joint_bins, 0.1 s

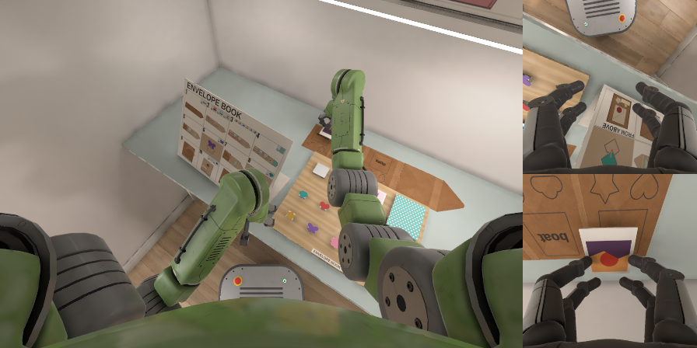R joints 6 27 29 54 133 113 79, 686 -298 63, 29 -19 -94, 55 83 0, 51, tips 18 -32 147, 18 34 147, -18 22 145, -18 -22 145. L joints -43 -53 77 100 103 161 51, 294 26 92, 15 -2 -99, 15 99 0, 74, tips 18 45 147, 18 -45 147, -18 -45 147, -18 45 147. Torso joints 672. Base. Head 0 60. Camera 99 -1 682, 50 0 -87, 0 -100 0

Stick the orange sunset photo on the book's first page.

126 129 124 127 131 122 133 72 128 128 128 128 128 128 128 128 128 128 128 128 128 128 128 128 128 128 128 150 128 128 128 128 128 128 128 128 128 128 128 128 128 128 128 128 128 128
